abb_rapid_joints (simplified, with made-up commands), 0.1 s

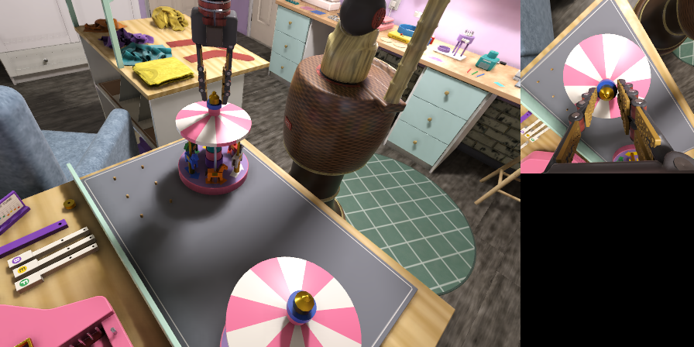R joints -19 1 32 100 0 46 -61, 523 161 271, 0 0 -100, -98 18 0, 35. Torso joints 249. Camera 638 780 618, -29 -66 -70, -95 29 12
MoveAbsJ [-18.9,0.7,32.1,100.1,-0.4,46.0,-60.5], v10, fine, tool0;
g_MoveTo 34.8;
Set_torso [249.0];

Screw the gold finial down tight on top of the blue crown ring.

MoveAbsJ [-18.9,0.8,32.1,100.1,-0.5,46.0,-71.8], v10, fine, tool0;
g_MoveTo 14.9;
